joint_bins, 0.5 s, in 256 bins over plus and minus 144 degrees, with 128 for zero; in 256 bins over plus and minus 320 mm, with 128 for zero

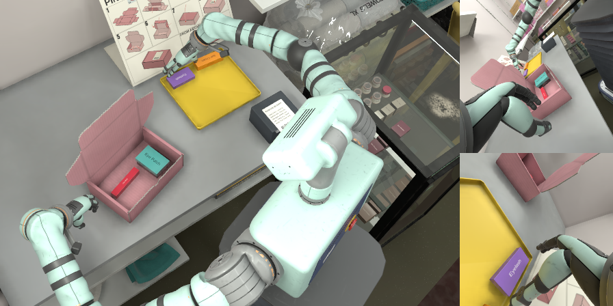R joints 60 51 -54 55 124 -63 -60, 626 -293 918, 25 -7 -97, 31 95 1, 81, tips 13 -13 102, 17 89 104, 3 92 104. L joints 34 58 -14 95 130 -101 -22, 462 282 1012, 2 -9 -100, -18 98 -9, 34, tips 13 -16 104, 18 -63 105, 4 -63 105. Torso joints 301. Base. Camera -76 549 2340, 24 -42 -87, -80 -60 7

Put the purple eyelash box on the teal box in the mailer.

127 126 129 125 127 129 125 255 128 128 128 128 128 128 128 128 128 128 128 128 128 128 128 128 108 128 128 128 128 128 128 128 128 128 128 128 128 128
